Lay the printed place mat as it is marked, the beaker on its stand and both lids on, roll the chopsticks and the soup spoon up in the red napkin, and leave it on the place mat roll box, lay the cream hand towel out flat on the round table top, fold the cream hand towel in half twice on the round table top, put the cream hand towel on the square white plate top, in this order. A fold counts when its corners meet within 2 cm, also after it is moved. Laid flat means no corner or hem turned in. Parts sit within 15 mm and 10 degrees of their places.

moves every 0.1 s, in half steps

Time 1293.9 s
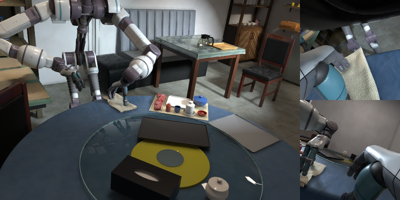C526 R400674643554577466543439433046t522525653i530591655m505592655e252610659 L464689642499600500575501434111t520506653i530375654m506375655e513629724

L489504519m500498500
L489506517m500498500
L492506513
L494506509t502498500
Li500500501m500497500
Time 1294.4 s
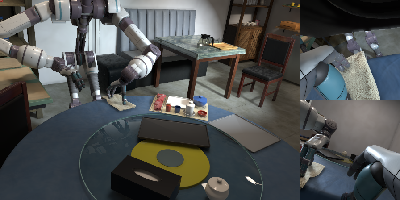C526 R400674643554577466543439433046t522525653i530591655m505592655e252610659 L462689645499600501575501434111t522507653i530374654m506375655e513630726

hold
L499504503
hold
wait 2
L499502503t500498501
L499500503m499499499
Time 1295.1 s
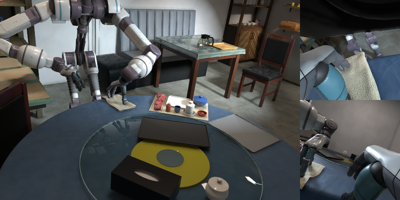C526 R400674643554577466543439433046t522525653i530591655m505592655e252610659 L462689645499600501575501434112t522506653i530375655m506374655e513630726

L501494502i500500499
L501488502
L500482500m500501500
L500480500t500502500i500499500
L500480500t499504500
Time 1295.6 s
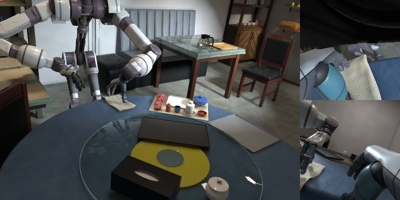C526 R400674643554577466543439433046t522525653i530591655m505592655e252610659 L462685645499600501575501434111t522506654i530374654m505374654e514629726

L501482502500498500500t499500499i500504500m501503500
L502482503500492500500t500495499i500508500m501506500
L502484506500484500500t500492500i500510500m500509501
L501486509500474500500t500491500i500510500m500510501e519498528
L503488512501468502500t500490500i500510500m500511500
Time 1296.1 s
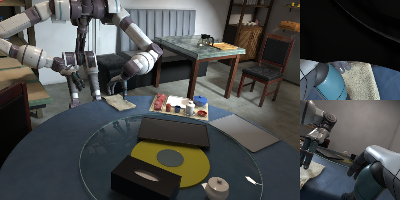C526 R400674643554577466543439433046t522525653i530591655m505592655e252610659 L462681646500600501583501445091t522498653i530388654m506385655e517628729

L506486513499464503500t500489500i500510500m500511500
L504486514499462503500t500489500i500510500m500511500
L504486514500462500500t500489500i500511500m500511500
L504486514500462500500t500490500i500511500m500511500
L504488514498462501500t500491500i500506500m500511500
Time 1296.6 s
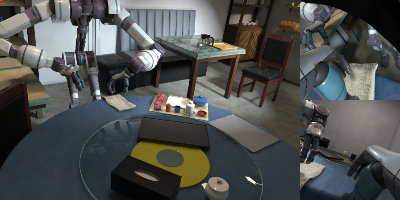C526 R400674643554577466543439433046t522525653i530591655m505592655e252609659 L463678649499600501596501472060t522482653i530403654m506401655e522630741

L504488514499462503500t500493500i500505500m500505500
L504488514499464503500t500498500i500504500m500504500
L504486514500462500500t500498500
L504486514500462500500t500498500i500502500m500503500e521496551
L504486514498462501500t500499500m500501500e519494552
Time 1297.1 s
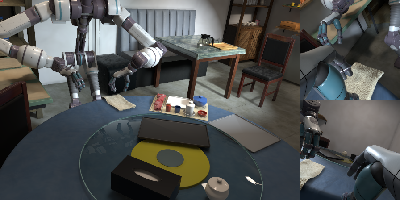C526 R400674643554577466543439433046t522525653i530591655m505592655e252610659 L464674653499600500600501508046t522476653i530409654m506409655e526630754

L505488516499462503500t500499500e518496553
L504486514499462503500m500499500
L504488514500464500500
L504488514500464500500
L503488515498462501500
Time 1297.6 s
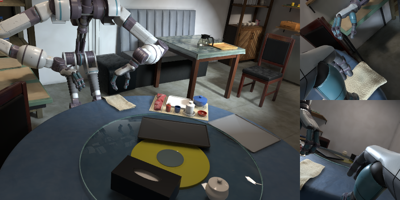C526 R400674643554577466543439433046t522525653i530591655m505592655e252610659 L465671656499600500593501537046t522475653i530409654m506409655e530629766

L504490517497462502500
L502492518495464503500
L503496519495466503500
L502498513495478503500
hold
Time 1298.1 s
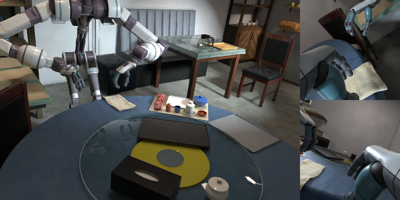C526 R400674644554577466543439433046t522525653i530591655m505592655e252610659 L466669660497600496578505563046t522475653i530409654m506409655e531628779

hold
hold
hold
L501500509497484502500
L502498518492470503500
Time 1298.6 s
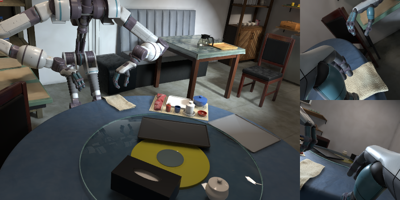C526 R400674643554577466543440433046t522525653i530591655m505592655e252610659 L466669661496600494573507568046t522475653i530409654m506409655e531628781

L500498526491464504500
L500498526491464504500
L499500524492464505500
L501500523492464505500e492498560
L500498522491464504500
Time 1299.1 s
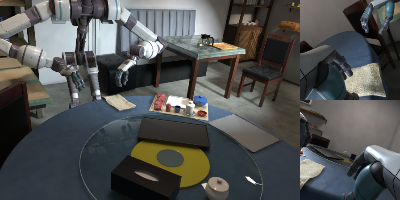C526 R400674643554577466543439433046t522525653i530591655m505592655e252610659 L466669667496599486548515586046t522475653i530409654m506409655e530628797

L501498523491462504500
L499500524491462504500
L499500524491464504500
L499500524491464504500
L498500523491464504500
